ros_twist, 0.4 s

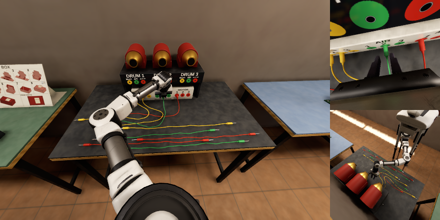R 931 -32 869, 48 2 -88, 5 -100 0, 27. Base. Head -4 44. Camera 252 -5 1382, 72 -5 -69, -6 -100 0

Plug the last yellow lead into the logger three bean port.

twist: {linear: {x: -0.134, y: 0.055, z: 0.055}, angular: {x: 0.02, y: 0.00, z: 0.69}}
gripper: {position: 0.027}
cmd_vel: {linear: {x: 0.000, y: 0.000}, angular: {z: 0.000}}
head: {pan: 0.00, tilt: 0.00}
